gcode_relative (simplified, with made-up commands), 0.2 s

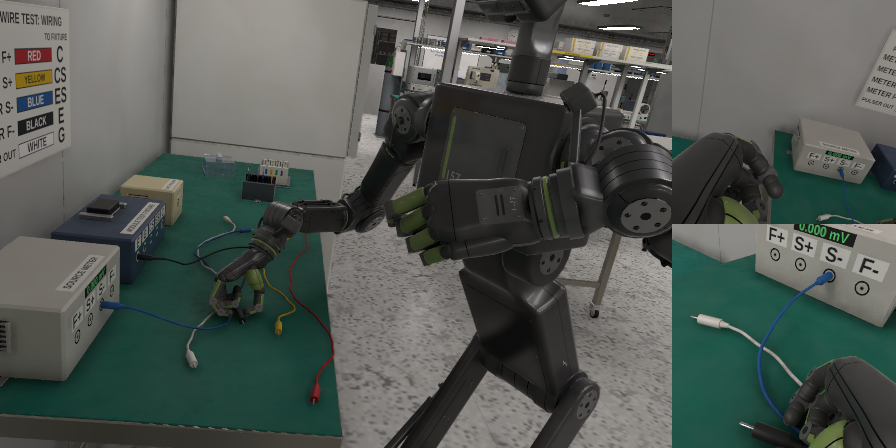R 412 -221 -1, 9 47 -88, 98 -18 1, 9, tips 18 30 106, 18 64 107, 6 44 75, -10 40 66, -21 39 59. L 419 204 335, -11 -81 -58, -98 19 -8, 14, tips 17 -27 107, 18 -67 108, 6 -44 74, -10 -40 66, -21 -39 60. Base. Camera 831 623 512, -56 -77 -31, -83 55 13

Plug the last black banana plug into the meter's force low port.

T1 G91 G1 X0.0 Y0.0 Z0.0 A0.0 B0.0 C0.0 S9.5
T2 G91 G1 X0.0 Y0.0 Z0.0 A0.0 B0.0 C0.0 S13.9
